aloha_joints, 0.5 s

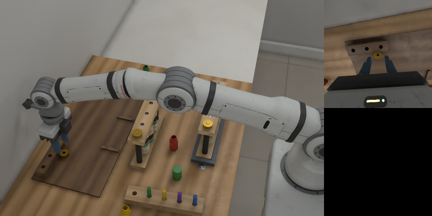R joints -6 70 36 1 74 10, 810 82 66, -1 1 -100, -7 -100 -1, 38. Torso joints 509. Base. Camera 274 777 1082, 19 -66 -72, -96 -27 -1
[-0.106, 1.229, 0.626, 0.010, 1.291, 0.169, 0.35, 0.509, 0.000, 0.000, 0.000]

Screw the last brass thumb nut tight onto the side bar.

[-0.105, 1.258, 0.641, 0.010, 1.247, 0.140, 0.35, 0.509, 0.000, 0.000, 0.000]
